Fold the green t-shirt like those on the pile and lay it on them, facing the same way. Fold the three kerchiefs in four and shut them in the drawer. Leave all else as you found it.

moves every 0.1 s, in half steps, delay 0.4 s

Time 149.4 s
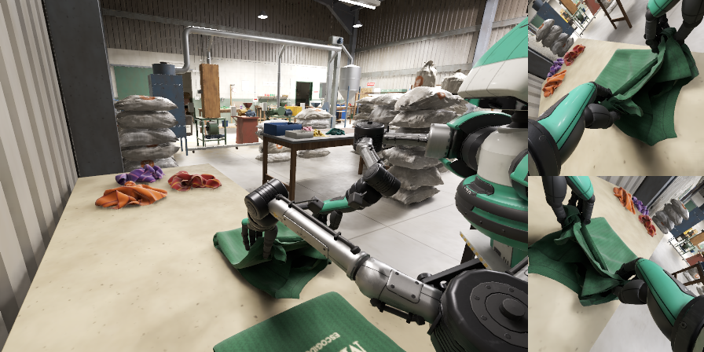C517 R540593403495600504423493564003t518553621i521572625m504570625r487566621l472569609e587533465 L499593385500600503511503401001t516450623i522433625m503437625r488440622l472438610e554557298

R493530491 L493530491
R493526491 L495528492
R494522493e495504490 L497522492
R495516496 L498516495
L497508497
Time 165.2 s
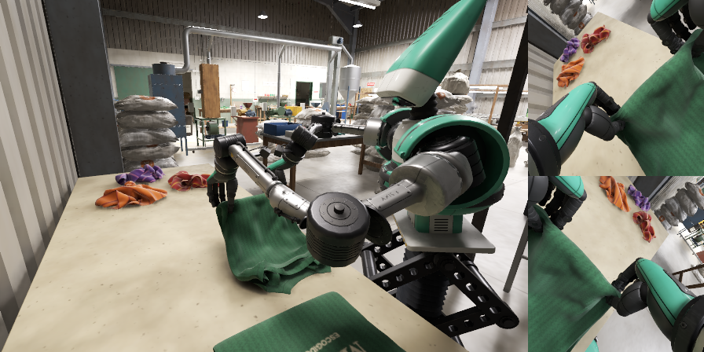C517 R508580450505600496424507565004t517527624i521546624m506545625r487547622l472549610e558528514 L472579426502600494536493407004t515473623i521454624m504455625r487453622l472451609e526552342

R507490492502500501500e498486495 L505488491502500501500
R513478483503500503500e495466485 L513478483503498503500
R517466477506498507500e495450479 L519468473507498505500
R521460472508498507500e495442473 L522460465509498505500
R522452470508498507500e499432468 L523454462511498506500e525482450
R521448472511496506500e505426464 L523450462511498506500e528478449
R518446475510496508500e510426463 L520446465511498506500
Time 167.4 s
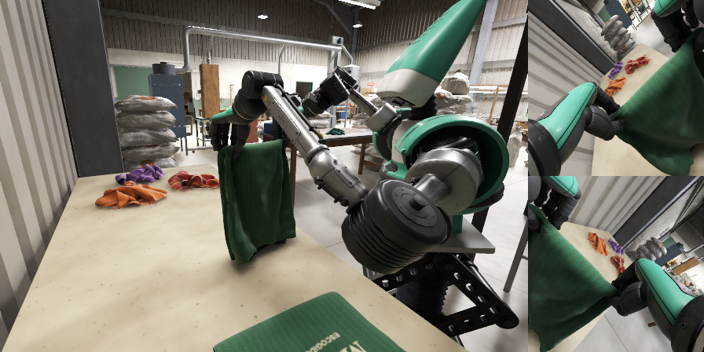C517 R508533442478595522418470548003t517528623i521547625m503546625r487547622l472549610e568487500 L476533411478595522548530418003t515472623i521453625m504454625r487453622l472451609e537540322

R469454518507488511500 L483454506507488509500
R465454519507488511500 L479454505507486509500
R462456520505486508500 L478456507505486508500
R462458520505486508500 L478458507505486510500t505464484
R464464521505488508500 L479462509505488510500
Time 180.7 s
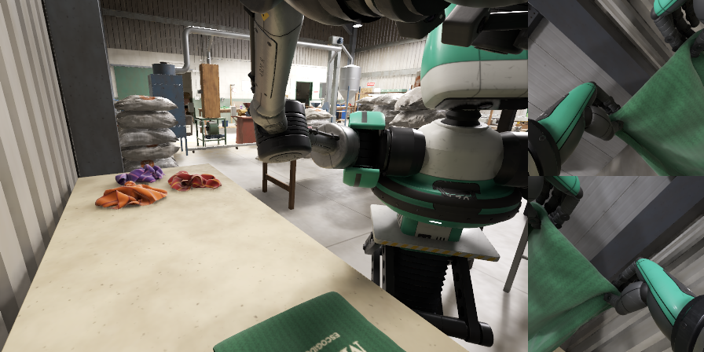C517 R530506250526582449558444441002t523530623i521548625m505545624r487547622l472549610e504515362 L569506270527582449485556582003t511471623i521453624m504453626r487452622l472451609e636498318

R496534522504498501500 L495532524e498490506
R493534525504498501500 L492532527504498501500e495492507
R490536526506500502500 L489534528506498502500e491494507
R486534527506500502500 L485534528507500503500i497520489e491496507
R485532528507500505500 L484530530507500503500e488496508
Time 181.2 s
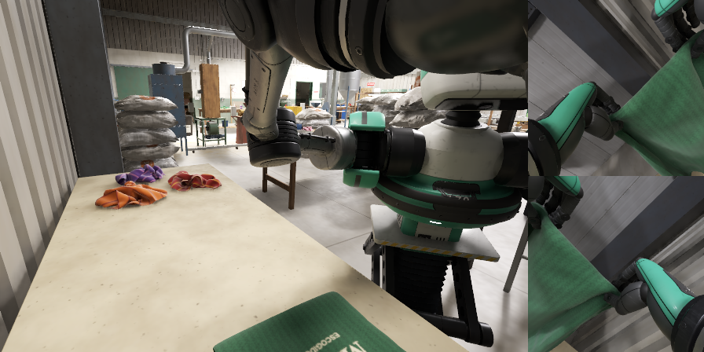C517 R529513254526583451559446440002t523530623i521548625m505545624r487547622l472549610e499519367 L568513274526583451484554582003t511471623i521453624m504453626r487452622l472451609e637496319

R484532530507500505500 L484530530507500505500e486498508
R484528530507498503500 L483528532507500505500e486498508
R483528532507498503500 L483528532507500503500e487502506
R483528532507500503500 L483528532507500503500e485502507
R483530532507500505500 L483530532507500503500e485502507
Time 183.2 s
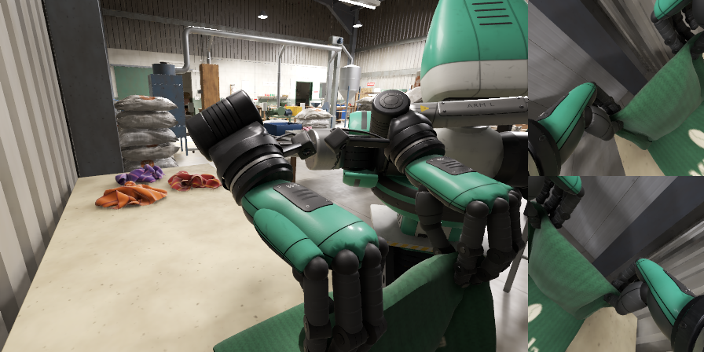C517 R512548287514595473565471429002t523529623i521548625m505544624r487547622l472549610e484529396 L551547308514596474478528593003t511472623i521454624m504453626r487452622l472451609e621503324

hold
hold
R500498500
hold
L500500500
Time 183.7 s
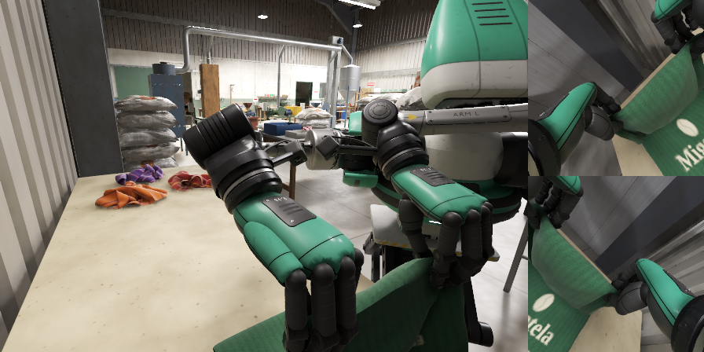C517 R510552291513596477565474429002t523529623i521548625m505544624r487547622l472549610e484530399 L549551311512596477478526594003t511472623i521454624m504453625r487452622l472451609e619505324

hold
R502498501
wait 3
R501498498 L503498499
R505498493502498501500 L506498496 B499499499
R511500489 L509498493500498500500 B498497498
R513500488 L512500490 B497496496
R515500484500498500500 L514500486500496500500 B496495494
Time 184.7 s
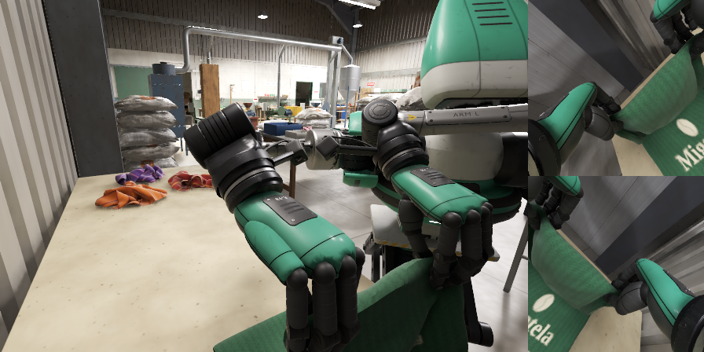C517 R510552290513596476565474429002t523529623i521548625m505544624r487547622l472549610e484530398 L549551311512596477478526594003t511472623i521454624m504453625r487452622l472451609e620505324

R519498477 L518498481 B495494493
R525498473500496500500 L523498479502496501500 B494493492
R528498470499496502500e509492469 L526500476 B493492491
R532498467499496502500e511490466 L528500472500496500500 B492491490
R535498464498496499500 L530498471498494499500 B492490489
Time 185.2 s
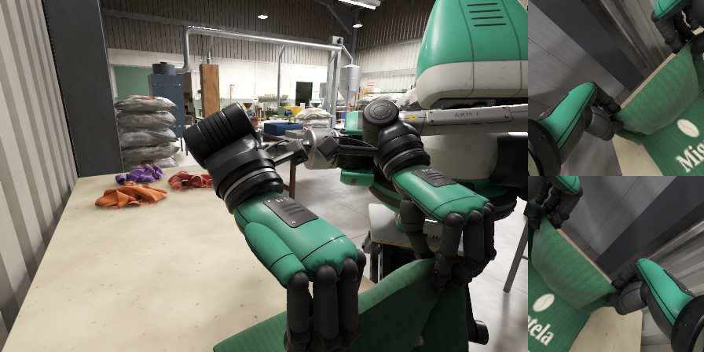C517 R510552290513597477565475428002t523529623i521548625m505544624r487547622l472549610e483530398 L549551311512596477477526594003t511472623i521454624m504453625r487452622l472451609e620505324

R536500460498494499500 L534498468501494498500 B491489488
R538498457500494500500 L535498464501494498500e534492485 B490488487
R540498457500494500500 L537500465500494500500 B490488486
R542496458 L539498466500494500500 B490488486
R543500454500496500500 L539500464500494500500 B490488486
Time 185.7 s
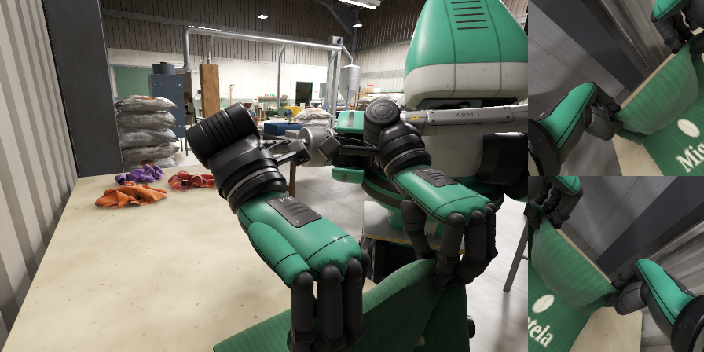C517 R511552290512596477566474429002t523529623i521548625m505544624r487547622l472549610e482529398 L550551311512597477477525594003t511472623i521454624m504453625r487452622l472451609e620505325

R544498452500494500500 L538500461500494500500 B490487486
R543498454499494502500 L538500461500494500500 B489487486
R540500455499494502500 L538498461500494500500 B489487486
R540498457498494499500 L537498465500494500500e538494489 B490488486
R540498457498496499500e532490454 L537498465 B491488487
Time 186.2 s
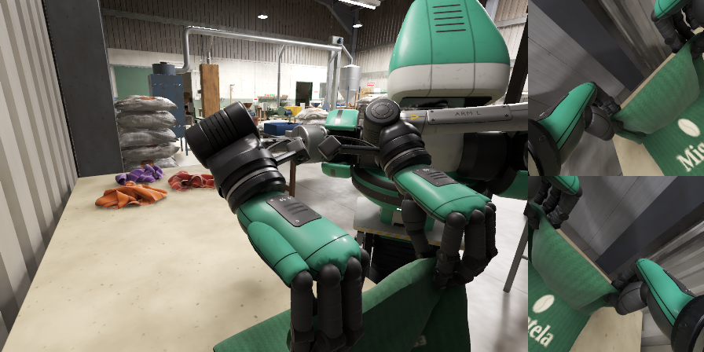C517 R511552290513597477565475429002t523529623i521548625m505544624r487547622l472549610e484528398 L550551311512597477477525594003t511472623i521454624m504453625r487452622l472451609e621504327

R537500458499496502500 L534500466500496500500 B491489488
R536496462499496502500 L532498467500494500500 B491490489
R534500466500496500500 L530500473501494498500 B492491489
R531498469500496500500 L527498474500496500500 B493491490
R526500471500496500500 L524498477500496500500 B493492491
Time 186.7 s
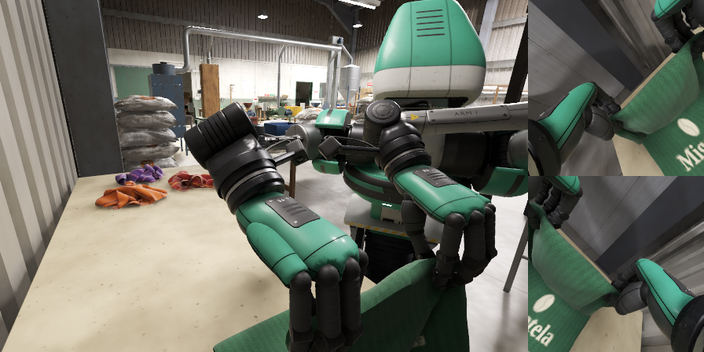C517 R511552290512597477566475429002t523529623i521548625m505544624r487547622l472549610e487526398 L550551311512597477477525594003t511472623i521454624m504453625r487452622l472451609e622503330

R521500474 L520500480 B494493493
R518498481499498502500 L517498483500498500500 B496494494
R515498484 L514498486500498500500 B497495495
R509500488 L510500491 B497497496
R507500494 L506500496
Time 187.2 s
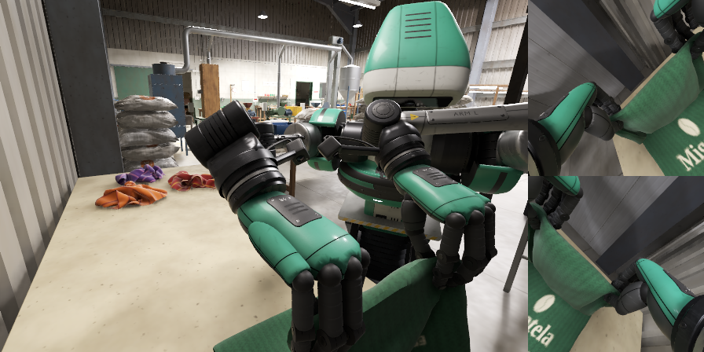C517 R511552290513597477565475429002t523529623i521548625m505544624r487547622l472549610e493526398 L550551312513597477477525594003t511472623i521454624m504453625r487452622l472451609e622504332

hold
R503498499500498500500
hold
hold
hold
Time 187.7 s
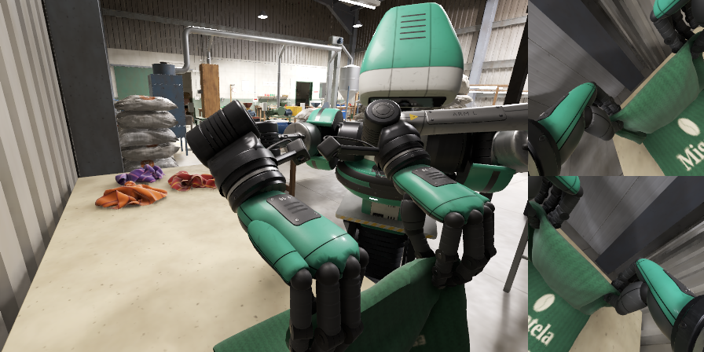C517 R511552291512597477565475429002t523529623i521548625m505544624r487547622l472549610e495526399 L550551312513596477477525594003t511472623i521454624m504453625r487452622l472451609e622505333

hold
hold
R498504506 L498504506
R493510512502500501500 L493510512502500501500e492492505
R488518519 L488516519e488484510
R485522522502500501500 L487520523502500501500e484480513
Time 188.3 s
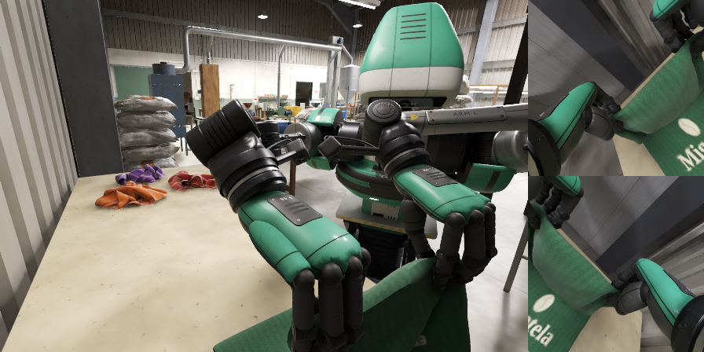C517 R511552290512597477566475429002t523529623i521548625m505544624r487547622l472549610e495526398 L550551311513596477477525594003t511472623i521454624m504453625r487452622l472451609e622505333

R484526526504500501500 L486526527504500501500
R483524528504500501500 L483526528505500504500
R485528528504500501500 L485530528
R483530528504500501500 L485528528504500501500
R482528530504500501500 L485528528504500501500
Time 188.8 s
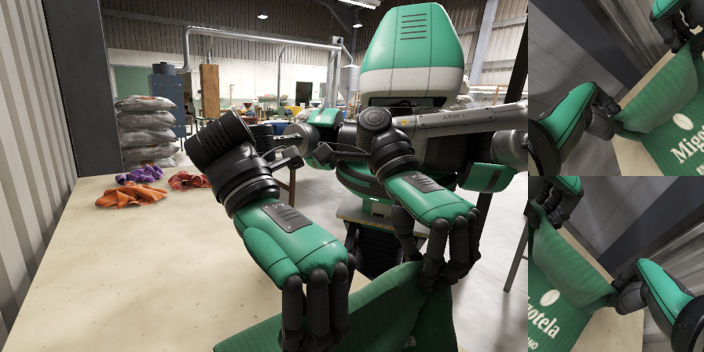C517 R509556295511597478566476429002t523529623i521548625m505544624r487547622l472549610e490528403 L547555316512597478477524594003t511472623i521454624m504453625r487452622l472451609e618502335

R482528530506500502500 L483528528503500503500
R485528528 L485528528503500503500
R485528528504500501500 L485528528506500502500
R482528530504500501500 L484528530e479512505
R482530530504500501500 L484530530504500501500e478508507
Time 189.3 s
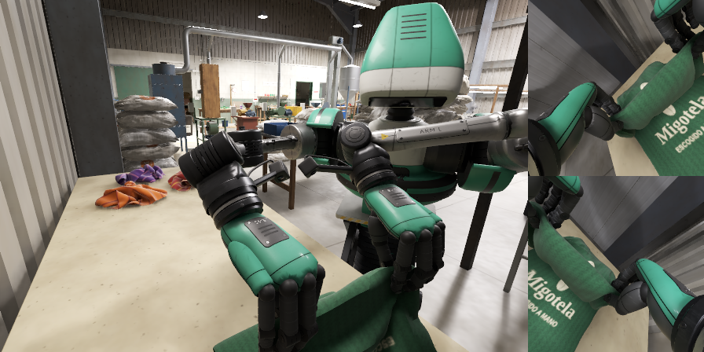C517 R504564302510598481566479428002t523529623i521548625m505544624r487547622l472549610e483532410 L543563323510598481477521595003t511472623i521454624m504453625r487452622l472451609e613506336

R485528528504500501500 L485530528503500503500
R485528528 L485528528
R485532528 L487530529502500501500
R485530528502500501500 L484528530502500501500
R484528530504500501500e486504527 L484528530
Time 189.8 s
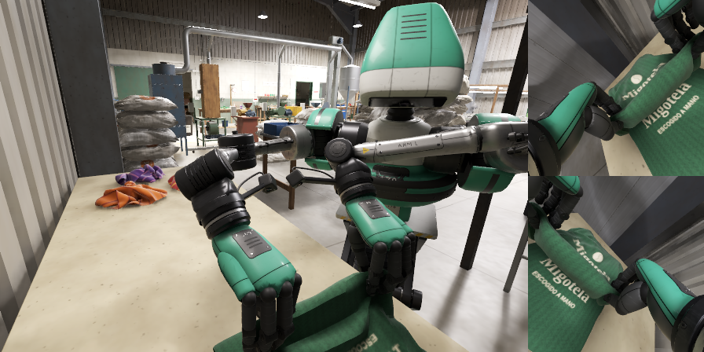C517 R500572310509598484566482427002t523529623i521548625m505544624r487547622l472549610e480535416 L539571330509598484476517596003t511472623i521454624m504453625r487452622l472451609e608509337

R484528530e486502525 L484528530502500501500
R485528528 L487530529504500501500
R485528528502500501500 L487528529
R486528527 L487528527
R487526523 L489524524502500501500
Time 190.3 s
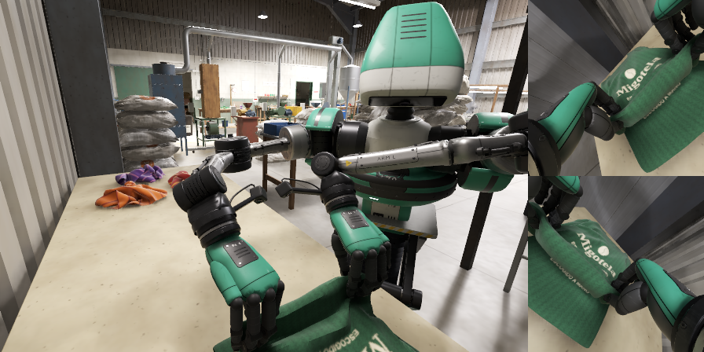C517 R495581318507599486566485427002t523529623i521548625m505544624r487547622l472549610e475538425 L534580339508599486476516596003t511472623i521454624m504453625r487452622l472451609e600515339

R491518518502500501500 L490518520e488526504
R492514514 L492514514e494528500
L497508507
R499502504
L499500502
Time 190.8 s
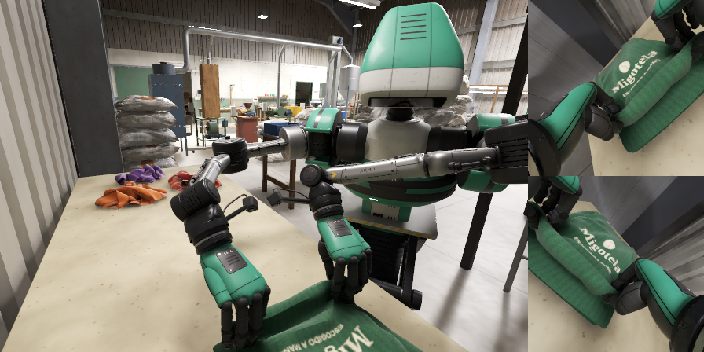C517 R492587325507599487566485426002t523529623i521548625m505544624r487547622l472549610e473541430 L531587346507599487476514596003t511472623i521454624m504453625r487452622l472451609e595519341

hold
R500500500
hold
hold
hold
hold
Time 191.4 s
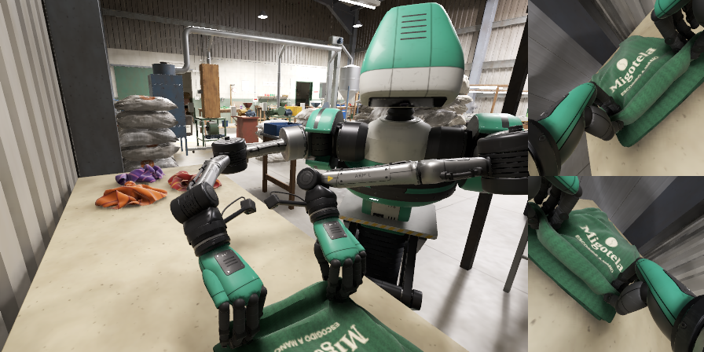C517 R491589327507599487566486426002t523529623i521548625m505544624r487547622l472549610e473541432 L530589347507599488476514596003t512472623i521454624m504453625r487452622l472451609e594523342

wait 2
R499502504 L499502502
R498506506498498499500 L498504506498500499500e498516499
R496506505 L497506507e496524500
R496506505498500499500t497535484 L497508507498500499500e495522502
R498506506498500499500 L498506506498500499500e495518502
R497508507498500499500 L498506506498502499500e495518502
R496506505498500499500 L498506506e495514502
L499504504500500500500
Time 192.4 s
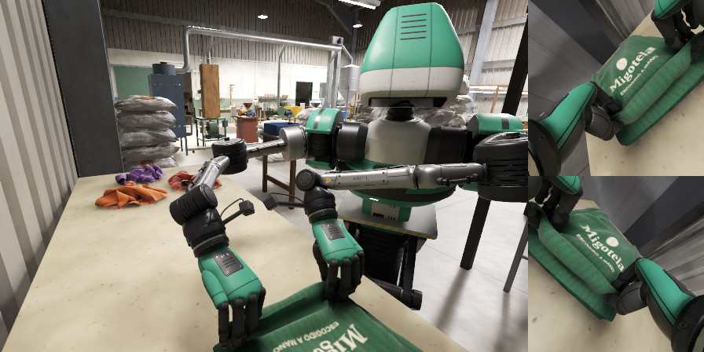C517 R490590327507599486566485427002t523529623i521548625m505544624r487547622l472549610e473542433 L530590348508599486476515596003t512472623i521454624m504453625r487452622l472451609e593526342

hold
hold
hold
L499502502
hold
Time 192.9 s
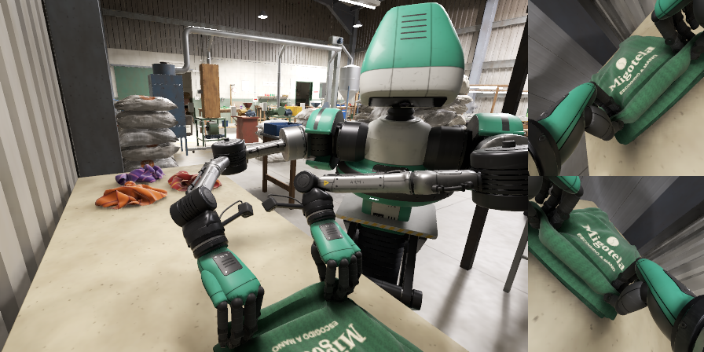C517 R490591328508598484566483427002t523529623i521548625m505544624r487547622l472549610e472542434 L529590349508599485476517596003t512472623i521454624m504453625r487453622l472451609e592529342

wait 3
Rt497531487i497483492m500496497r500503501l499503500 Lt507468487i498515492m501507495r500497501l499497501
Rt494513496i499503499m499512501r499515502l497514502 Lt505486496i500496500m499490500r500488502l497488502
Rt493491501i500526502m499530503r499532502l498527501 Lt503508501i500473503m499472502r499473501l499471501
Rt493482501i500529501m499534503r499530499l501530499 Lt503517502i500466502m498470502r500468500l501470500
Rt494477501i499525499m500524500r501519498 Lt501523502i499473499m499478499r501478499
Rt497486500i500515498m500513498r501508498l502511498 L501500498498500499500t500513500i500485497m500488498r501490498l502490498
Rt499496500i500507499m500505499 Lt500504500i500496499m500495499
Rt501501500i500502500 Lt500499500
Rt501502500 Lr500499500
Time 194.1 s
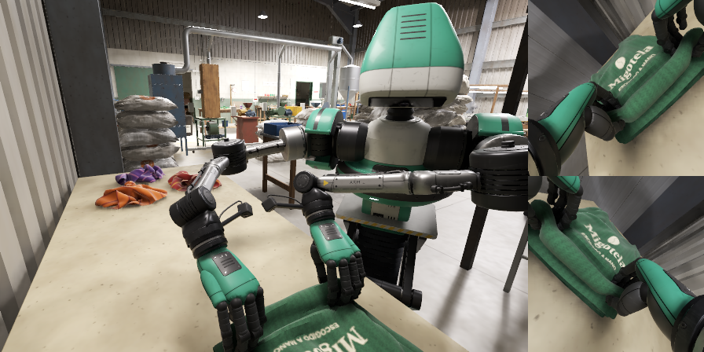C517 R490592328508598485566483427040t516518624i521573626m504574627r486577623l471578610e472543435 L529591349508599485476516596041t515481625i521425627m504425627r486423623l471421611e592529342

Li500501500
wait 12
R500496500 L501496503
R500490500 L501490503502500501500e503506497
R499482502502500501500 L499482502
R500476504 L499478502502500501500
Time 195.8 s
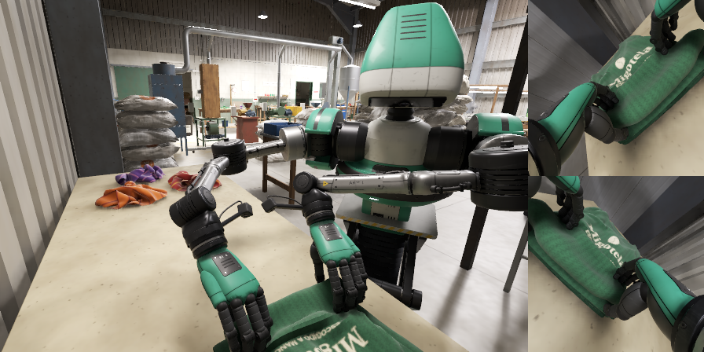C517 R490591328508598485566483427055t515512624i521581625m504582625r487582622l472584609e472542434 L529591349508598484476517596055t515488625i521418625m504418625r487418621l472416609e592529343

R499474504502500501500 L499474504504500501500
R499474504504500501500 L499472504e505482498
R499474502 L499476502502500501500e502478501
R502480501502500501500 L499480502501500503500e502482501
R502488501 L499486502
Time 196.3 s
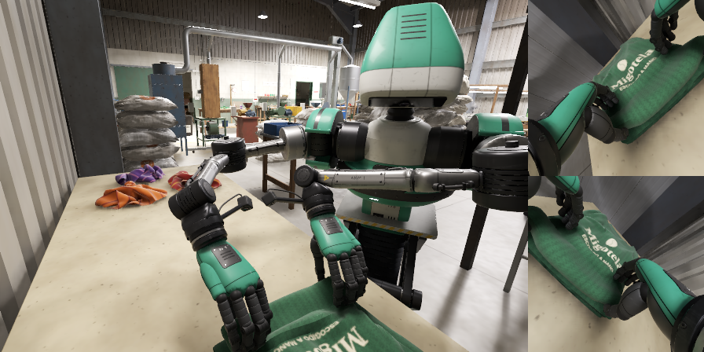C517 R490587329508599486567484427056t515512624i521582625m504582625r487582622l472584609e472541435 L529586350507599486476515596055t515488625i521418625m504418625r487418622l472416609e593528342

L500494500
hold
R500498500
hold
R499492497501500503500 L503492499502502501500e505488498
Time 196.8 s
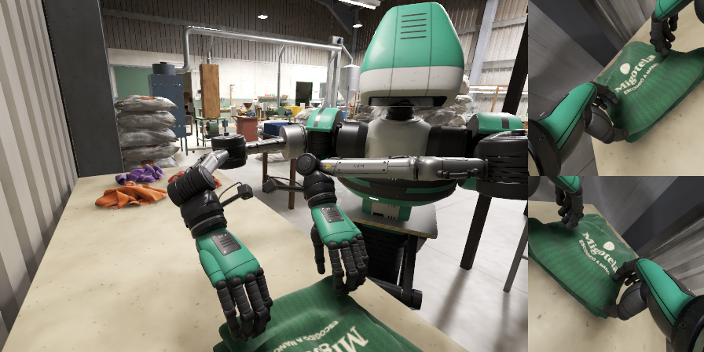C517 R490583329507599488567486427056t515512624i521582625m504582625r487582622l472584609e472539434 L529582350506599487476514596055t515488625i521418625m504418625r487418622l472416609e594525342

R499480491503502503500 L508480495504504500500e515470493
R499464485507502505500 L517466489508506501500e528450489
R497454480511502506500 L522456487512510502500e542438486
R497444473512504509500 L525444484514512503500e552426488
R499436470512504509500 L529436481516514504500e563422492
R497430469514504509500 L531432482516514504500e567436491
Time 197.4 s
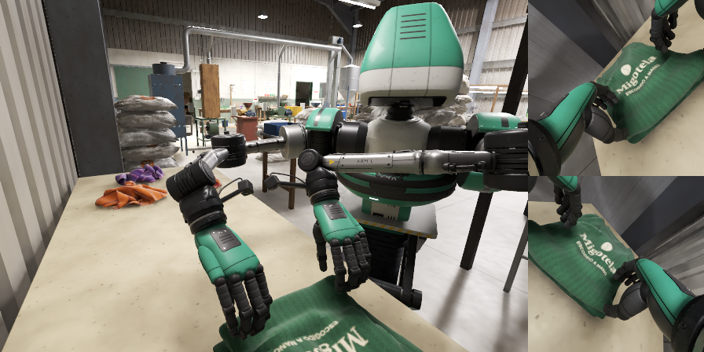C517 R489579328505599490566489426056t515512624i521582625m504582625r487582622l472584609e473536431 L530578349506599491479510597055t515488625i521418625m504418625r487418622l472416609e597519340

R497432469514504509500 L531434482516514504500e565466486
R497432469512504509500 L527436480516512504500e561482485
R496442471512504509500 L526442482514512503500e556488487
R497450475510504508500 L521450484512510502500
R498460482509504505500 L517462489510508502500
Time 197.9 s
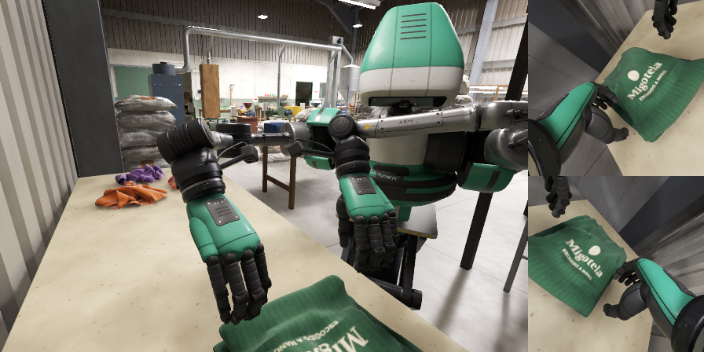C517 R488561320497600502564504423056t515512624i521582625m504582625r487582622l472584609e479526417 L538561345501600504491496600055t515488625i521418625m504418625r487418622l472416609e613502337

R497474490505502504500 L511476493506506502500
R500488496 L503488497
hold
L499500502
hold
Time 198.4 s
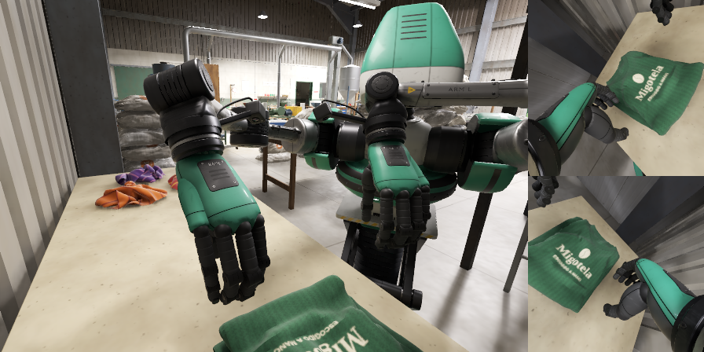C517 R487550314492599511561514422056t515512624i521582625m504582625r487582622l472584609e489518405 L543550341500599514500486599055t515488625i521418625m504418625r487418622l472416609e625500335

hold
R496500509498506499500 L512500492498500499500
R492502521496514500500 L523502483496502499500
R491504531496520500500 L535504475496504500500
R490504539494526500500 L546504470495506502500
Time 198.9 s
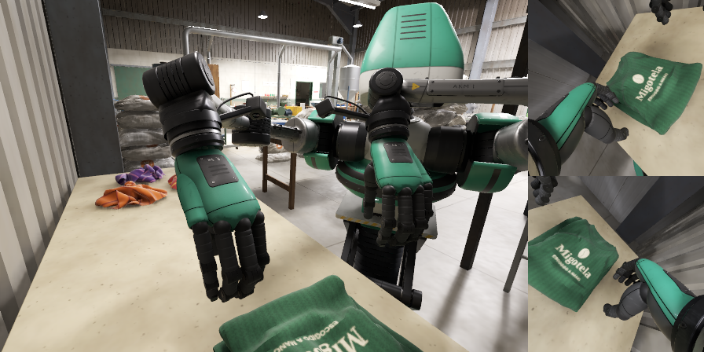C517 R487549314491599511561514422056t515512624i521582625m504582625r487582622l472584609e490517405 L543549341500599514500486599055t515488625i521418625m504418625r487418622l472416609e625500335

R489504545492530499500e453500578 L554504465493506502500e564506494
R488506549492532499500 L558504460492506499500e570506497
R487506551492532499500 L561504459492506499500e574512498
R487504551492534499500 L561506459491506501500e572516502
R487506551492534499500 L559506458491506501500e573520504
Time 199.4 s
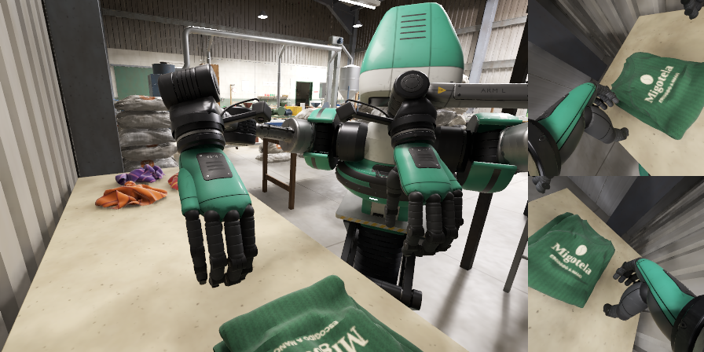C517 R484550323493599507544510411056t515512624i521582625m504582625r487582622l472584609e478519421 L553550334499600509504491599055t515488625i521418625m504418625r487418622l472416609e637502332

R487506551492532499500 L559506458492506499500e570522507
R487506551492532499500 L561506459494506500500e570524512
R487506551492534499500 L561506459493506502500e570522518
R487506551492534499500 L561506459491506501500
R487506551491534501500 L561506459491506501500
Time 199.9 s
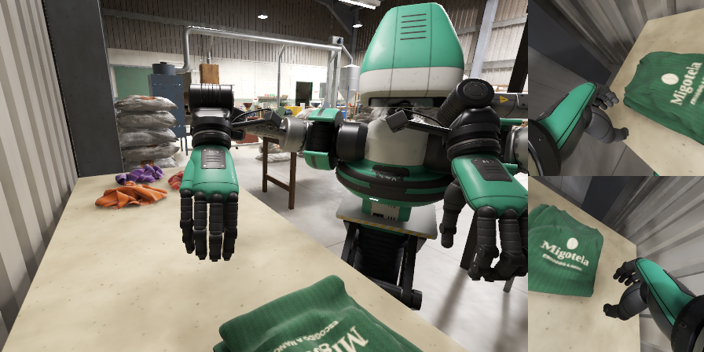C517 R481552336494600501514502401056t515512624i521582625m504582625r487582622l472584609e471520442 L569552322499600502510498599055t515488625i521418625m504418625r487418622l472416609e657507333

R488506549493534502500 L559506458491506501500
R488506549494534500500 L561508459492506499500
R487506551492532499500 L561506459492506499500
R487506551492532499500 L561506459493506502500
R487506551494534500500 L561506459493506502500
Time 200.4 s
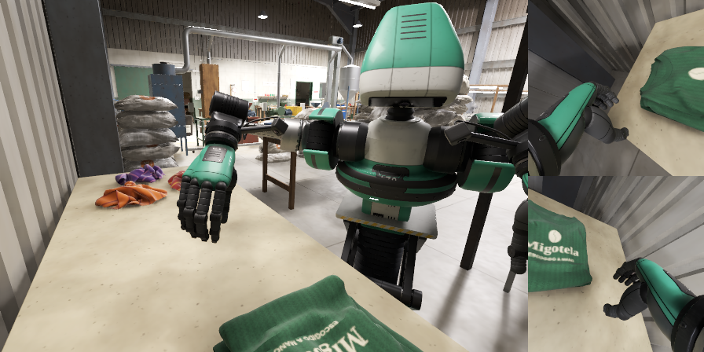C517 R477554348494600495485494401056t515512624i521582625m504582625r487582622l472584609e470522456 L583554311498600495516505599055t515488625i521418625m504418625r487418622l472416609e672513337

R488508549494534500500 L559506458491506501500
R489508545494530500500 L555506461491506501500
R491506541494526500500 L549506467494504500500
R492504533496522500500 L538504474496502500500
R493502525498516499500 L529502481496502500500
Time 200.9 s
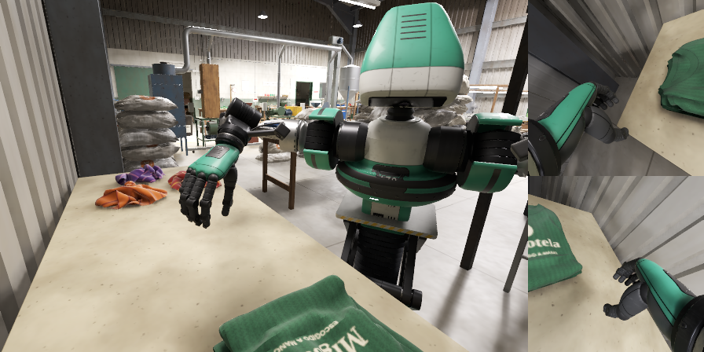C517 R473556363491599489452486414056t515512624i521582625m504582625r487582622l472584609e472526473 L601556298496599488522513597055t515488625i521418625m504418625r487418622l472416609e691524349

R496502511498508499500 L517502489
R499500504
hold
hold
hold
